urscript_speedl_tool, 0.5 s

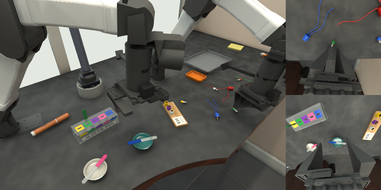R -39 335 390, -4 100 -1, 84 4 54, 75. L 336 412 480, -1 100 0, 90 1 44, 23. Camera 447, 0 61 79, 100 0 0

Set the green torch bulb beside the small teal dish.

speedl(in_tool([0.000, 0.000, 0.000, 0.00, 0.00, 0.00]), a=5) # right
rq_move(0) # right
speedl(in_tool([0.004, -0.001, 0.018, 0.00, 0.01, 0.01]), a=5) # left
rq_move(175) # left
